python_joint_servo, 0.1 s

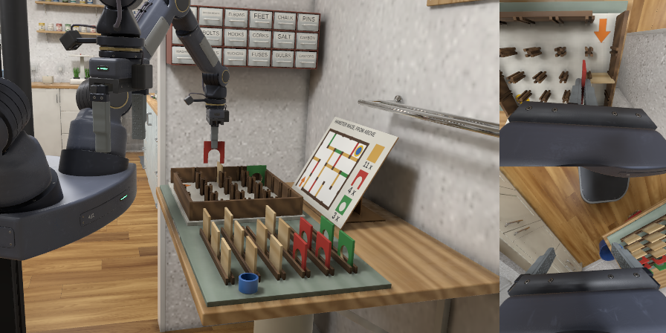R joints -14 -3 -4 118 -21 70 18, 321 -229 1124, 0 0 -100, 0 100 0, 110. L joints 52 25 -22 90 3 48 -49, 220 632 956, 0 0 -100, -39 92 0, 5. Torso joints 586. Base. Camera 676 -943 1265, -20 95 -22, 98 22 4
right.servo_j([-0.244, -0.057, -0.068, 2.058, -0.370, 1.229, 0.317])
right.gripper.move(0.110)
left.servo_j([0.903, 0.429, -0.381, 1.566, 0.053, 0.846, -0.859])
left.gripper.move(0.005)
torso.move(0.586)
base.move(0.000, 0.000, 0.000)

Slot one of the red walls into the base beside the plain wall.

left.servo_j([0.941, 0.457, -0.392, 1.536, 0.093, 0.846, -0.829])
left.gripper.move(0.000)
